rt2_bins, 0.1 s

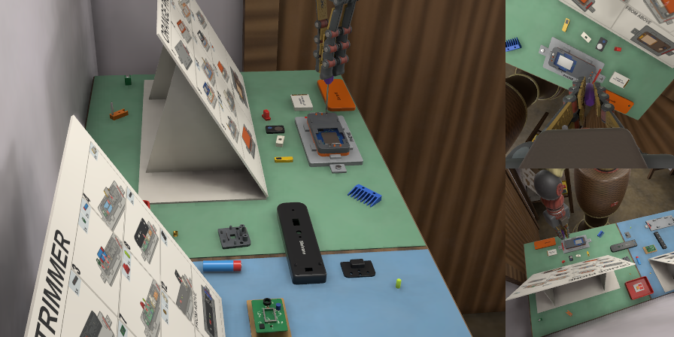R 343 -442 923, 0 0 -100, 28 -96 0, 14. Base. Camera 839 571 1418, -29 -80 -53, -94 33 2

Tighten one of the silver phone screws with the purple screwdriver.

0 127 128 128 128 128 128 245 128 128 128
